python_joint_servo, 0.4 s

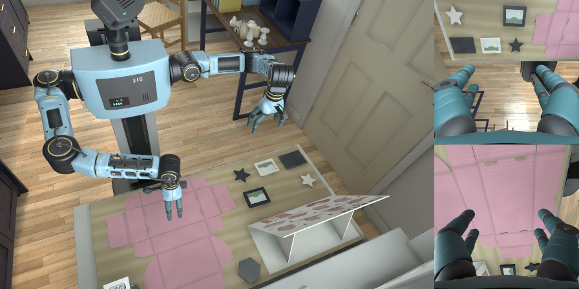R joints 83 3 -93 75 84 -85 -101, 463 55 137, -1 -1 -100, -99 12 1, 98, tips 19 -57 131, 19 57 131, -19 57 131, -19 -57 131. L joints 3 87 23 109 96 -116 110, 365 447 334, 0 0 -100, 0 -100 0, 94, tips 19 53 131, 19 -57 131, -19 -57 131, -19 57 131. Torso joints 677. Base. Camera 934 -27 1051, -57 29 -77, 36 93 8
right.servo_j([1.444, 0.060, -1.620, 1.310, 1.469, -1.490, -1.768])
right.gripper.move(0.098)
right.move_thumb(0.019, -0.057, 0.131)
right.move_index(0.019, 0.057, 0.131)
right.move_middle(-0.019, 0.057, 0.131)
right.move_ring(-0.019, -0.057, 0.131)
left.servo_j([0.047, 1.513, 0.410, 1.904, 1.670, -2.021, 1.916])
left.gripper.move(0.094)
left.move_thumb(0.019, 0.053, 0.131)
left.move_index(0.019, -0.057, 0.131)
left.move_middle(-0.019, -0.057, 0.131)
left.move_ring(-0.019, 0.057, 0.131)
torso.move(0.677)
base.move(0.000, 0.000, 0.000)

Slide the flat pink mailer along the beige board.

right.servo_j([1.411, 0.043, -1.641, 1.273, 1.438, -1.448, -1.898])
right.gripper.move(0.071)
right.move_thumb(0.019, -0.049, 0.132)
right.move_index(0.019, 0.044, 0.133)
right.move_middle(-0.019, 0.044, 0.133)
right.move_ring(-0.019, -0.044, 0.133)
left.servo_j([0.047, 1.513, 0.410, 1.903, 1.671, -2.021, 1.916])
left.gripper.move(0.059)
left.move_thumb(0.019, 0.034, 0.131)
left.move_index(0.019, -0.038, 0.131)
left.move_middle(-0.019, -0.038, 0.131)
left.move_ring(-0.019, 0.038, 0.131)
